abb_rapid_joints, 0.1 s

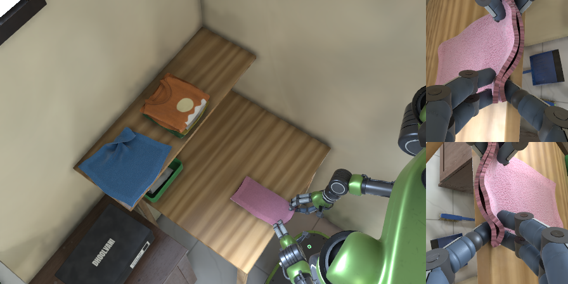R joints -15 -37 105 25 -60 -20, 287 -74 820, 65 53 -55, 64 0 77, 1, tips 0 -10 147, 12 8 148, -12 7 148. L joints -36 -33 104 20 -54 4, 291 21 822, 65 -53 -54, -64 0 -77, 1, tips 0 10 147, 12 -9 148, -12 -7 148. Torso joints 738. Base. Camera 188 499 2493, 29 -34 -90, -81 -58 -4
T_ROB_R: MoveAbsJ [-14.6,-36.6,105.2,25.4,-59.9,-19.7], vmax, fine, tool0;
T_ROB_R: g_MoveTo 0.8;
T_ROB_R: Set_thumb [0.0,-10.1,146.7];
T_ROB_R: Set_index [11.5,8.1,147.9];
T_ROB_R: Set_middle [-11.5,7.4,148.0];
T_ROB_L: MoveAbsJ [-36.1,-33.1,104.0,20.1,-53.8,3.7], vmax, fine, tool0;
T_ROB_L: g_MoveTo 1.1;
T_ROB_L: Set_thumb [0.0,9.9,147.1];
T_ROB_L: Set_index [11.5,-9.5,148.1];
T_ROB_L: Set_middle [-11.5,-7.2,147.7];
Set_torso [737.8];
Set_base [0.0,0.0,0.0];

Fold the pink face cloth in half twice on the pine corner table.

T_ROB_R: MoveAbsJ [-14.6,-36.6,105.5,25.3,-60.2,-19.6], vmax, fine, tool0;
T_ROB_R: g_MoveTo 0.0;
T_ROB_R: Set_thumb [0.0,7.5,138.2];
T_ROB_R: Set_index [11.5,-5.4,142.1];
T_ROB_R: Set_middle [-11.5,-6.0,141.5];
T_ROB_L: MoveAbsJ [-35.6,-33.1,104.3,20.2,-54.3,3.3], vmax, fine, tool0;
T_ROB_L: g_MoveTo 0.0;
T_ROB_L: Set_thumb [0.0,-2.7,142.0];
T_ROB_L: Set_index [11.5,0.5,144.0];
T_ROB_L: Set_middle [-11.5,1.6,143.7];
